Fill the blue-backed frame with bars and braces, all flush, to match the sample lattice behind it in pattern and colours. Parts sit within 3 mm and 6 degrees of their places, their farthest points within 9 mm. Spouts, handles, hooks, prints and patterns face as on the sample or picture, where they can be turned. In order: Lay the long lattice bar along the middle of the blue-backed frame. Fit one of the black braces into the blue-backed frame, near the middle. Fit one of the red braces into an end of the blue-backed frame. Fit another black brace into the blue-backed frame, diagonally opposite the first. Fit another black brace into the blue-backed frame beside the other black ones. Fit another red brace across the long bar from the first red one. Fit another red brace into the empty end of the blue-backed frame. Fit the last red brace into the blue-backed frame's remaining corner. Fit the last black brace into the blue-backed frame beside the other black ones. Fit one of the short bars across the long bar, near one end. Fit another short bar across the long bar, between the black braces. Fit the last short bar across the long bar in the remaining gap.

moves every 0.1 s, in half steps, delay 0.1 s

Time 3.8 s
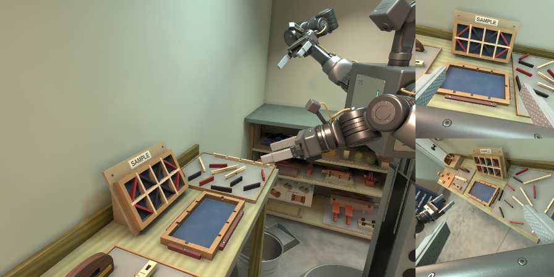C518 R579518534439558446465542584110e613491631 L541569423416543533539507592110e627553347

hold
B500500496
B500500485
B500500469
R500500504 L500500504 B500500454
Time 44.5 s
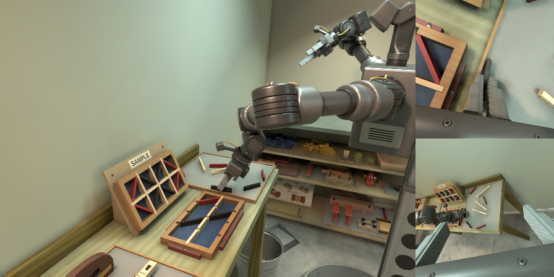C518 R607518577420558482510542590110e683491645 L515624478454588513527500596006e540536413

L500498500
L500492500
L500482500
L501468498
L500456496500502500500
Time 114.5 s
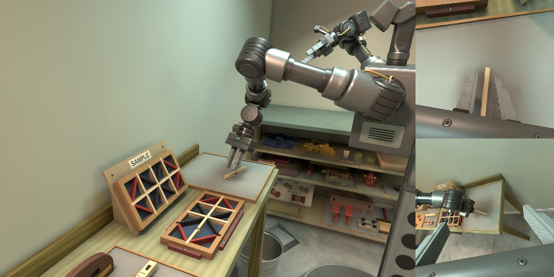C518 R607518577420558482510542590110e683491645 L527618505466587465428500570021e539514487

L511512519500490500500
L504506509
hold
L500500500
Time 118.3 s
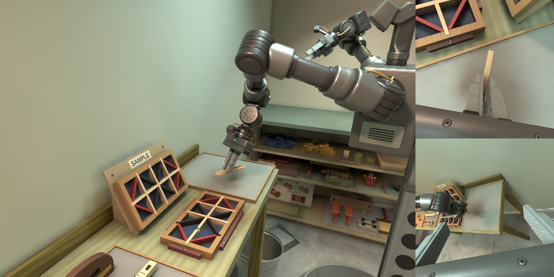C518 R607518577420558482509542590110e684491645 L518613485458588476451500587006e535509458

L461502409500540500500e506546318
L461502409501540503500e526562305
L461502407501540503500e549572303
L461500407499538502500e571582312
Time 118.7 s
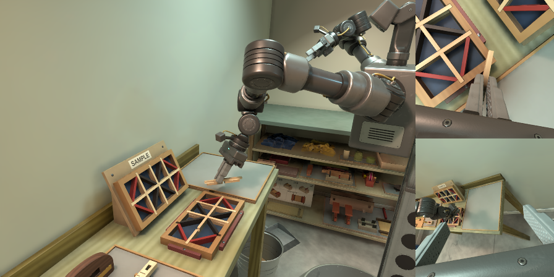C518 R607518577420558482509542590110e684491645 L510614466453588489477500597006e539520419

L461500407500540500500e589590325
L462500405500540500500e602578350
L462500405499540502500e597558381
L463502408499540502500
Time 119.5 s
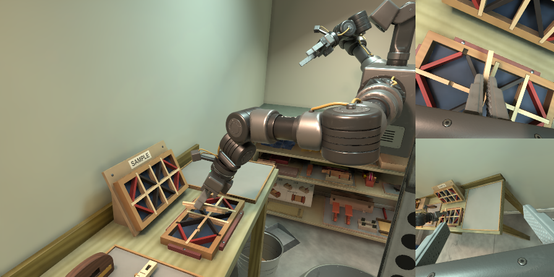C518 R607518577420558482509542590110e684491645 L494615427455588516533499595006e572543378

L484526461499518502500
L490518475499512502500
hold
L501502498
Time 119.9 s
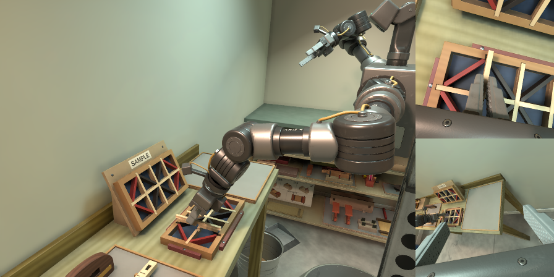C518 R607518577420558482510542590110e684491645 L491620421455587520541500591006e574544376

hold
hold
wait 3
L501498503
hold
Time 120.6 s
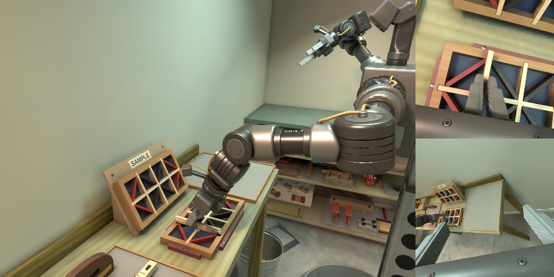C518 R607518577420558482510542590110e684491645 L491620421455587520541500591006e574544376

L499500502
hold
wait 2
L502502501501500498500
L502506501
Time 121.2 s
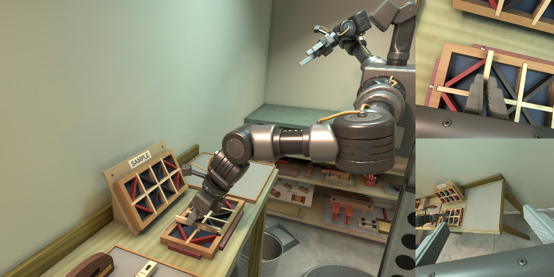C518 R607518577420558482510542590110e684491645 L491620421455587520541500591006e573543377

L502512501
L500518500
L500520500
L500522500
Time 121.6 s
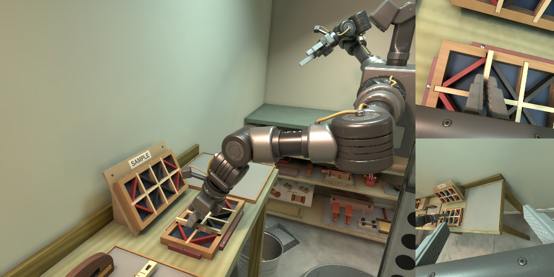C518 R607518577420558482510542590110e683491645 L492622422456588520541500591006e572543377

L500524500
L500526500
L500528500
L497524501
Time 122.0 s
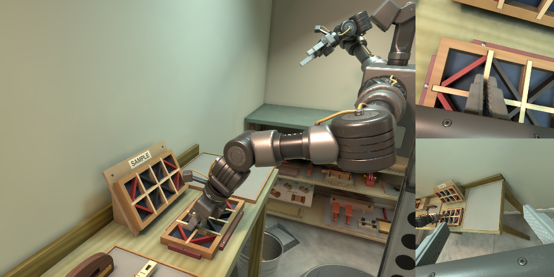C518 R608518577420557482509542590110e683491645 L492625421455587520541500591007e572543377

hold
hold
hold
L500510500
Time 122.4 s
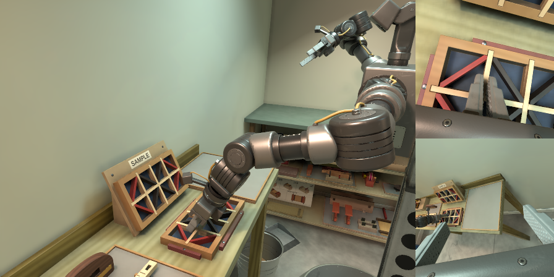C518 R608518577420557482509542590110e683491645 L492625422455587520541500591006e572543377

L500502500500500496515
hold
L499500502
hold
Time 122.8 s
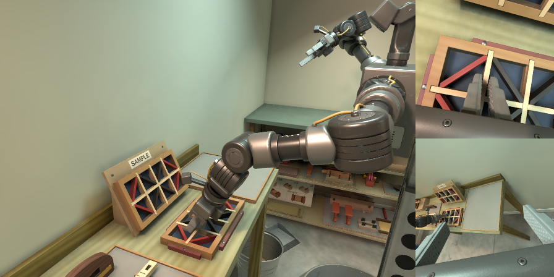C518 R607518577420558482510542590110e684491645 L491626422456588520541499591021e572543378

L502496501
L500492500
L501486498500500500478
L502476496
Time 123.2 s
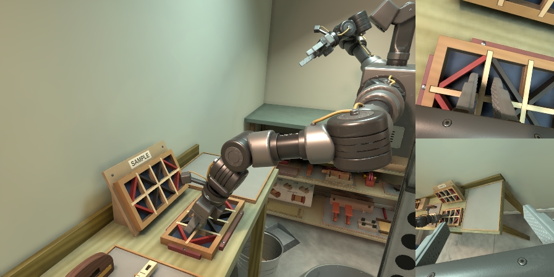C518 R607518577420558482510542590110e684491645 L491624422456588520541499591021e572543377

L504470491
L512476479
L521488466
L527498455
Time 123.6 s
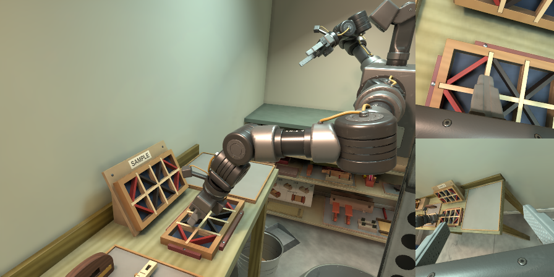C518 R607518577420558482510542590110e684491645 L493619419456588520541499591000e577544375

L528502453
L522502464
L513500478
L505500489497500501500
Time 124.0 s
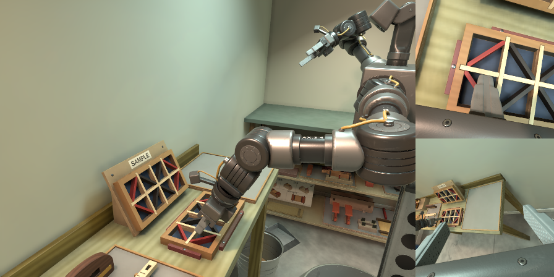C518 R607518577420558482510542590110e684491645 L498620410456588520541499591000e583546371

hold
hold
hold
hold
hold
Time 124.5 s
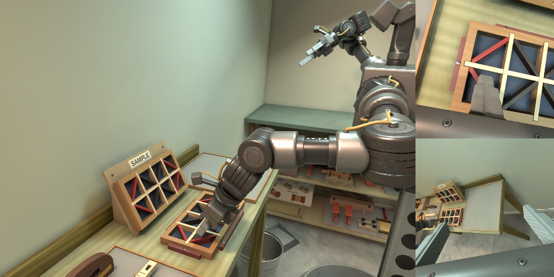C518 R607518577420558482510542590110e684491645 L498620409456588519541500591000e584546371

L501502503
L501506503
L500512500
L501516498
L500516500
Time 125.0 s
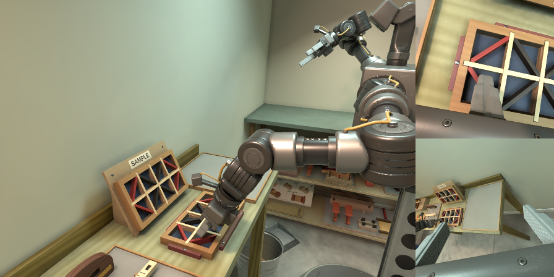C518 R607518577420558482510542590110e684491645 L498622410456588519541500591000e583546371

L502518501
L503522499
L501524498
hold
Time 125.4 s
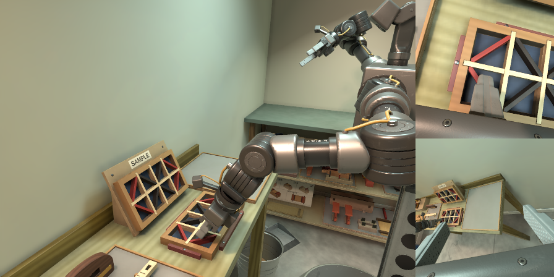C518 R608518577420557482509542590110e683491645 L498622410455587519541501591000e583546371

L501520498
hold
hold
L501510498
L501502498
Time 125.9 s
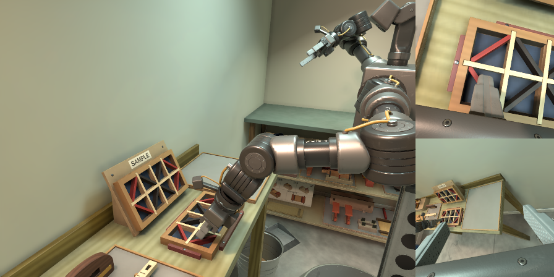C518 R608518577420558482509542590110e684491645 L498622410455587519541501591000e583546371

L501492498
L500480500
L504460502
L505440503500500500540
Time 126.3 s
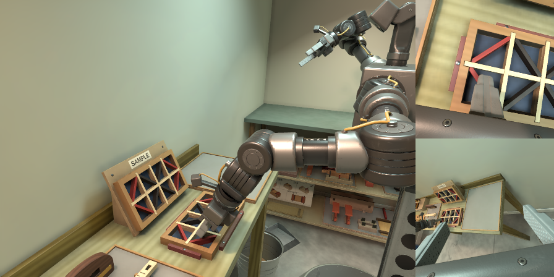C518 R607518577420558482510542590110e684491645 L498618410456588519541500591000e584546371

L508424502500500500540e509500496
L510414503500500500540e505506498
L517404502500500500540e504492497
L521396504500500500540e499472497
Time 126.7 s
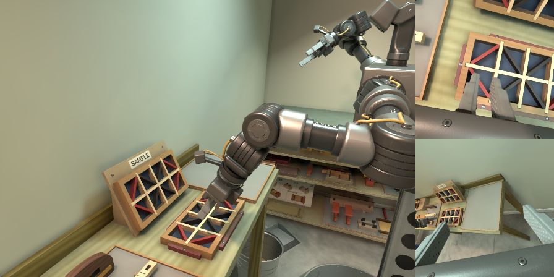C518 R607518577420558482510542590110e684491645 L501601410456587520541500591032e585546370

L522402504501500498540e496466498
L517412506501500498540e496468500
L512438504500500500540e496476500
L507464504498500499535e496484503
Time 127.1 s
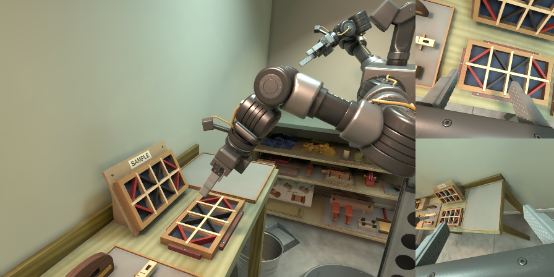C518 R607518577420558482510542590110e683491645 L505583411456587520541500591089e585540370

L504484502e498488499
L500496500
hold
hold
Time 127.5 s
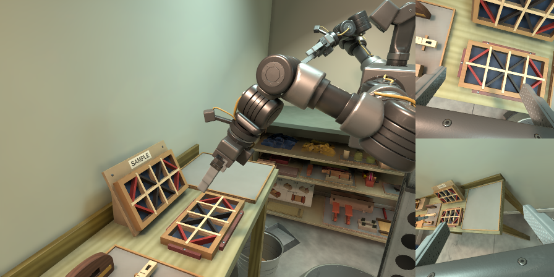C518 R607518577420558482510542590110e684491645 L505581411456588519541500591110e585538370

hold
hold
hold
L501500498
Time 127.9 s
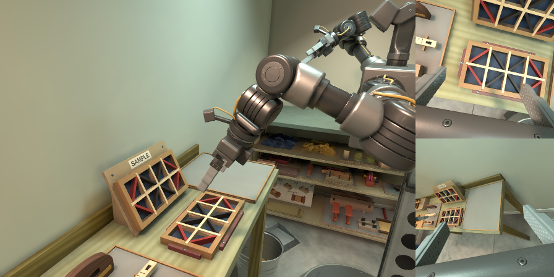C518 R607518577420558482510542590110e684491645 L505581411456588519541500591110e585538370

hold
hold
hold
hold
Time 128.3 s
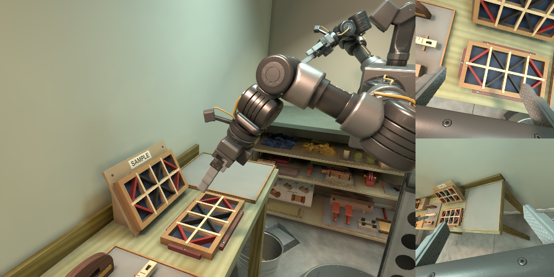C518 R607518577420558482510542590110e684491645 L505581411456588519541500591110e585538370

done
